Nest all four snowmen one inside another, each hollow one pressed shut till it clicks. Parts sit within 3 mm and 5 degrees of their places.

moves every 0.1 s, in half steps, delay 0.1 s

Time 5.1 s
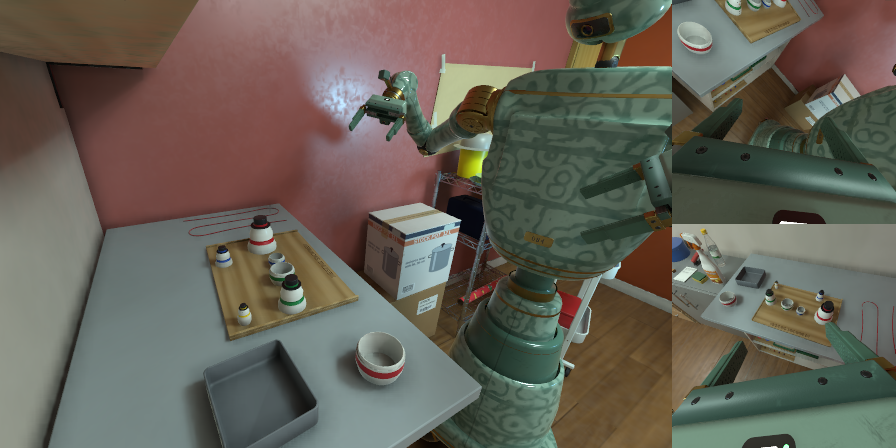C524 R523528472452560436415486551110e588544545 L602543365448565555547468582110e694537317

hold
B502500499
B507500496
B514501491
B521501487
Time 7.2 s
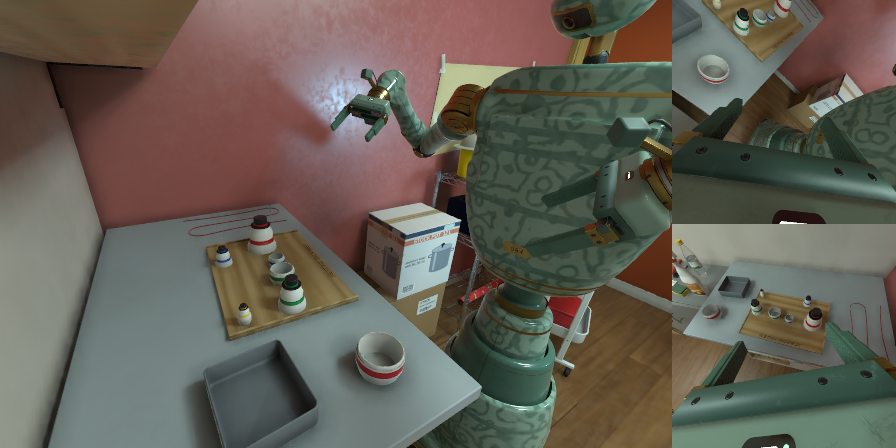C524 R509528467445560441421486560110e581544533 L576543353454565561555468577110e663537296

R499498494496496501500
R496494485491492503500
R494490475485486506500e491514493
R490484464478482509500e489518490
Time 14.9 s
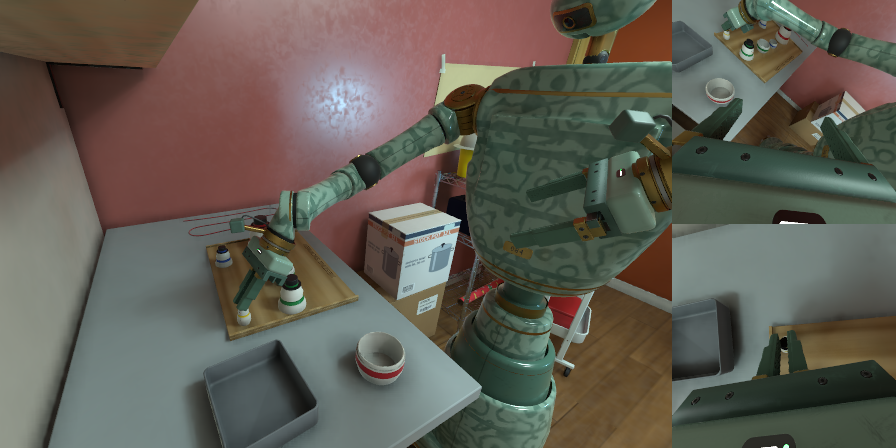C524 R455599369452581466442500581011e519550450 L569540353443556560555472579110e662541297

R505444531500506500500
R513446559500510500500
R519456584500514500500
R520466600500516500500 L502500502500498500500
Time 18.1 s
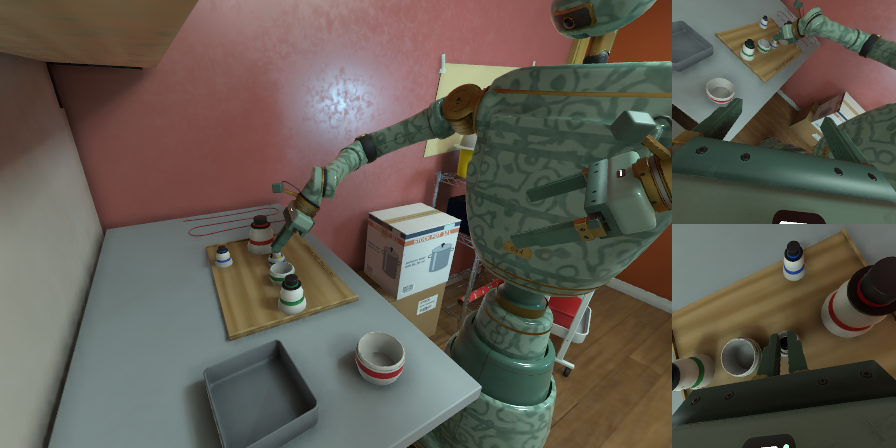C524 R461599426443581483471500596025e524543499 L569541353442556560554472579110e663541297

hold
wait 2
R498480502
R492464501
R468470499500510500500
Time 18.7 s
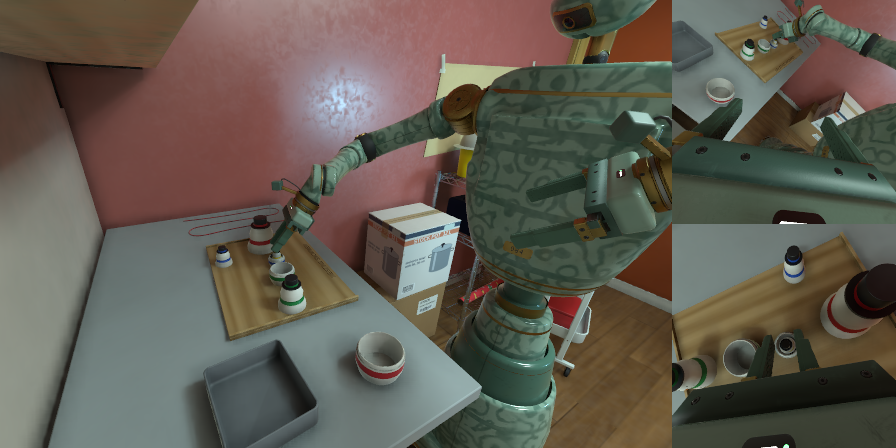C524 R461596426443581483471500596028e524543499 L569541353442556560554471579110e663541297

R441486499500522498517
R421494500500528498500
R411494500500530500500
R413494500500530500500
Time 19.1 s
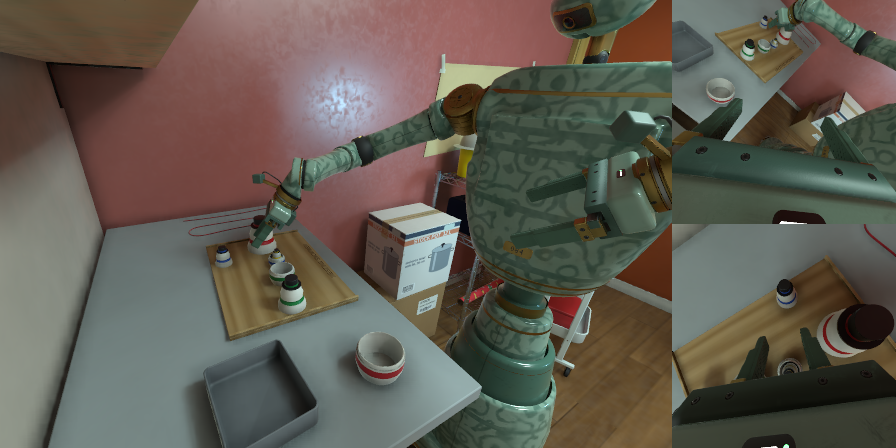C524 R447593426442581493487500599045e520544491 L569541353442556560554472579110e663541297

R423494500500528500500
R441496499500520502500
R460498500500514502500
R480498501
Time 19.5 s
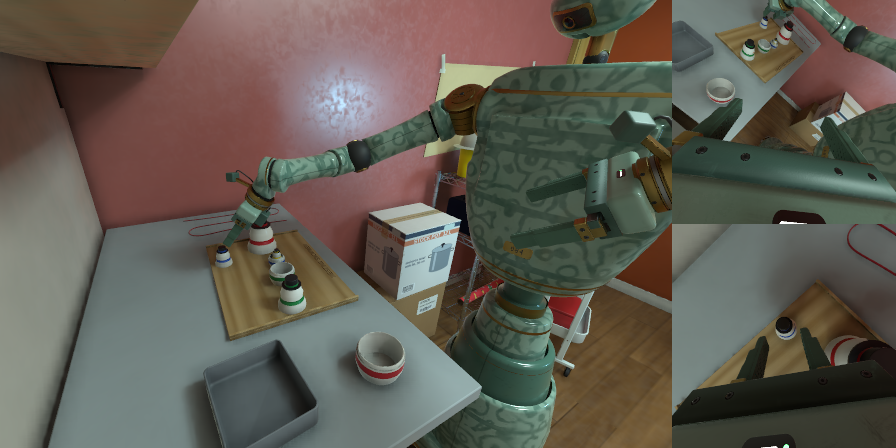C524 R432592426442582503504500600045e516545476 L569541353442556560554472579110e663541297

hold
hold
R486508502
R471516503
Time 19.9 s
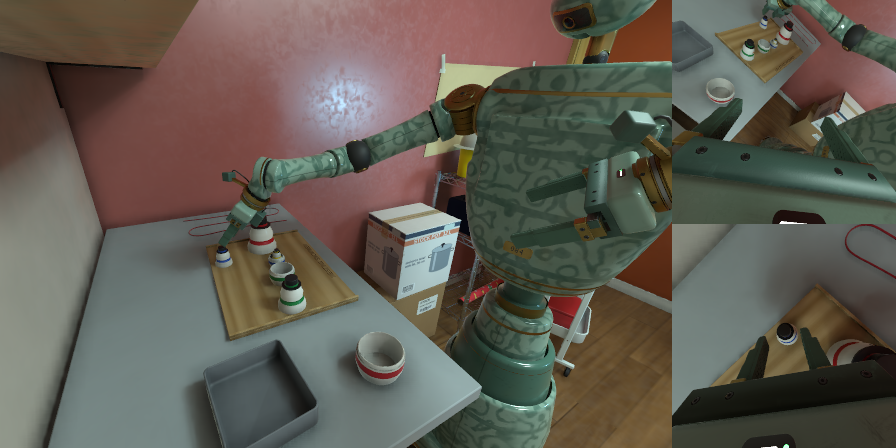C524 R430592426442581503506500600045e515545473 L569540353442556560554472579110e663541297

R475520502
R484520501
R491520503
R496520501
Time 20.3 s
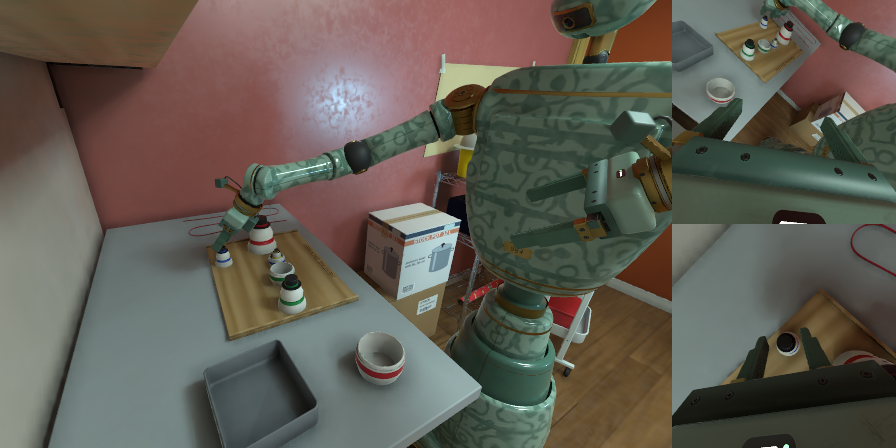C524 R425597426442581504506500600045e515544468 L569541353442556560554472579110e663541297

R498512500
hold
R500498500
R500500500502500500464
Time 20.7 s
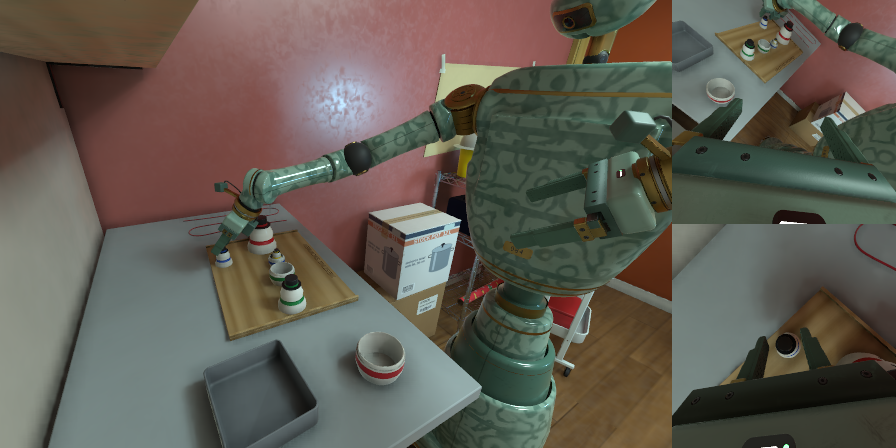C524 R424599426442581503506500600045e515545466 L569541353442556560554472579110e663541297

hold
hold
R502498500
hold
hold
